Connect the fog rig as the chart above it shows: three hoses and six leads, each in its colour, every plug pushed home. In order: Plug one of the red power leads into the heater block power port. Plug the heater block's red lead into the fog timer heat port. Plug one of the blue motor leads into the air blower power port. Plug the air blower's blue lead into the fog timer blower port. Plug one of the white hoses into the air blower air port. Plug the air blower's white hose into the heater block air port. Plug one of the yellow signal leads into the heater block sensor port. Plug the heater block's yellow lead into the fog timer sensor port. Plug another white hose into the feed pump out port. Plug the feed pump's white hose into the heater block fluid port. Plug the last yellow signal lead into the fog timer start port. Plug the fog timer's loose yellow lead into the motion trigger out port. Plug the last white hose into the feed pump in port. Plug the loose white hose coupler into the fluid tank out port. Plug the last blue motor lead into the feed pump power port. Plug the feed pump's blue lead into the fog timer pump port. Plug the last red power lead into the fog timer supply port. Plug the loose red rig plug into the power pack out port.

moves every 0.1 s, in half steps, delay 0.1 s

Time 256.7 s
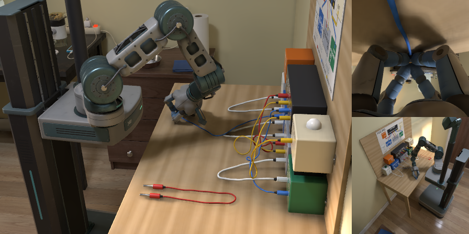C528 R488683619458567561415448499004t500486652i513500653m500508650r492500650e492582558

R505470495500502500500t500521487i467500474m500473478r527500479
R516458486500514500500t500516491i473500481m500479485r520500485
R527444476500530500500t500511495i480500488m500486492r514500492
R536442466498544499500t500507498i486500493m500492496r508500496
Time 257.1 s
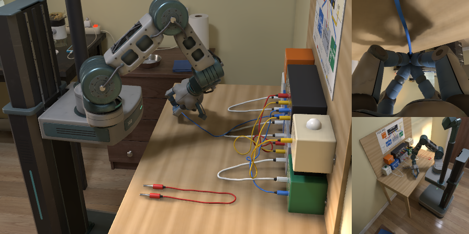C528 R491676617462567563415448505004t500485653i513500653m500509651r491500651e488577555

R543448462498552499500t500507497i486500492
R546456460498556499500m500491494
R546460460498558499500
R543464462498556499500t500511494i481500488m500486491r514500491
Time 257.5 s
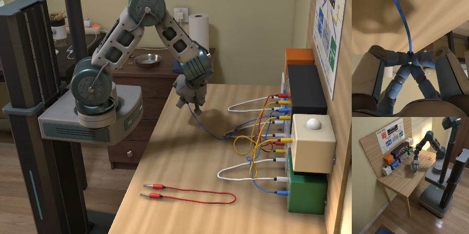C528 R501665609489569572423448538006t500485654i514500654m500510652r490500652e474567546

R543468464498556499500t500514491i477500484m500482487r518500487
R545470464496558501500t500517490i473500481m500478484r522500484
R545470464496558501500t500519487i469500476m500475480r525500480
R545470464498556501500t500522485i466500472m500471476r528500477
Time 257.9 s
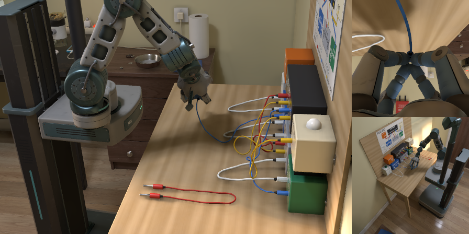C528 R511658601520570568446450567005t500485654i513500654m500509651r491500651e460560542

R547472465498556501500t500523484i464500470m500470475r529500475
R549474465496558501500
R549474465496558501500
R551474466498558501500
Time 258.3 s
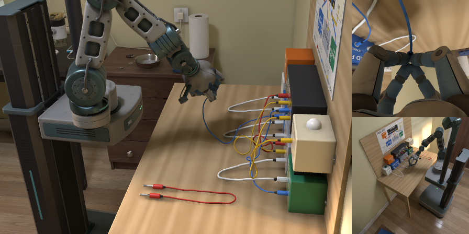C528 R522652593545572553479451584004t500485654i513500654m500509651r492500651e448555543

R553474464498558501500e469494515
R557474465498558501500
R557474465498558501500
R564476463498558501500
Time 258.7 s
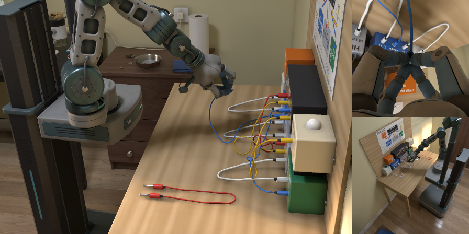C528 R533647585562573530517451586004t500485654i513500654m500509651r492500651e442553546

R569476460498558501500
R575474460498558501500
R583476460497556503500
R587480461499546504500
